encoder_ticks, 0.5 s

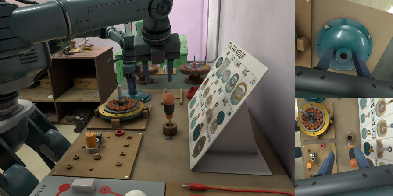R joints 103 32 -94 73 -62 83 -58, 548 -120 200, -3 38 -92, 99 14 2, 50. L joints 83 62 -93 119 83 -83 58, 388 250 36, 0 -1 -100, 0 100 -1, 54. Torso joints 334. Base. Camera 616 -747 386, -15 92 -36, 99 14 -5
3215,2418,980,2878,1338,2987,1387,50,2996,2753,987,3406,2990,1101,2707,54,334,0,0,2048

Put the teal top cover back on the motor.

3173,2455,997,2812,1416,2938,1362,50,2997,2754,987,3407,2991,1101,2707,54,333,0,0,2048
